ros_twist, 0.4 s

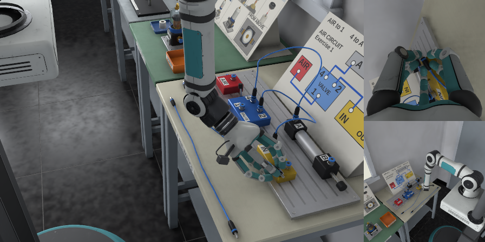R 623 -185 54, 57 -63 -53, 37 77 -51, 27, tips 0 -23 146, 21 -7 146, 12 16 145, -14 16 146, -21 -7 146. Base. Camera 206 -770 771, 22 74 -64, 96 -29 0

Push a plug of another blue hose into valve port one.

twist: {linear: {x: 0.004, y: 0.001, z: -0.006}, angular: {x: 0.00, y: 0.00, z: 0.00}}
gripper: {position: 0.030}
thumb: {thumb_x: 0.000, thumb_y: 0.000, thumb_z: 0.000}
index: {index_x: 0.000, index_y: 0.000, index_z: 0.000}
middle: {middle_x: 0.001, middle_y: 0.006, middle_z: 0.003}
ring: {ring_x: -0.001, ring_y: 0.004, ring_z: 0.000}
little: {little_x: 0.000, little_y: 0.000, little_z: 0.000}
cmd_vel: {linear: {x: 0.000, y: 0.000}, angular: {z: 0.000}}
